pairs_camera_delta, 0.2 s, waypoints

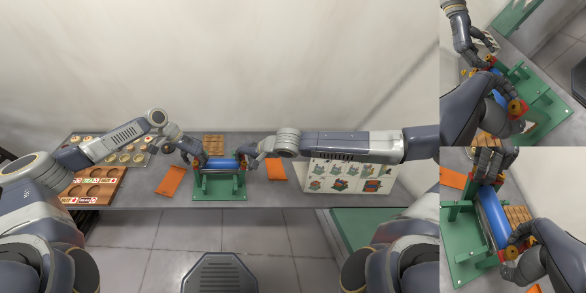R 105 73 615, 1 67 74, -65 -56 51, 40, tips 15 19 124, 24 75 125, 6 75 126, -10 40 66, -22 39 59. L -105 70 617, 0 67 74, -99 -12 11, 40, tips 15 -20 125, 24 -75 125, 6 -74 125, -10 -40 66, -22 -39 59. Base. Head 0 48. Camera 1528, 0 -67 -75

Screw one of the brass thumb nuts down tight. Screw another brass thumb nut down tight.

R: position x=+1 y=-1 z=+1 rotation rx=-0.1 ry=-9.0 rz=-9.4 grip=+1 thumb thumb_x=+1 thumb_y=+0 thumb_z=+1 index index_x=+0 index_y=+1 index_z=+0 middle middle_x=+0 middle_y=+0 middle_z=+0 ring ring_x=+0 ring_y=+0 ring_z=+0 little little_x=+0 little_y=+0 little_z=+0 | L: position x=+0 y=+0 z=+0 rotation rx=-0.1 ry=-8.7 rz=-9.7 grip=+1 thumb thumb_x=+0 thumb_y=+0 thumb_z=+0 index index_x=+1 index_y=+0 index_z=+0 middle middle_x=+0 middle_y=+0 middle_z=+0 ring ring_x=+0 ring_y=+0 ring_z=+0 little little_x=+0 little_y=+0 little_z=+0 | base forward=+0 left=+0 turn_left=+0.0
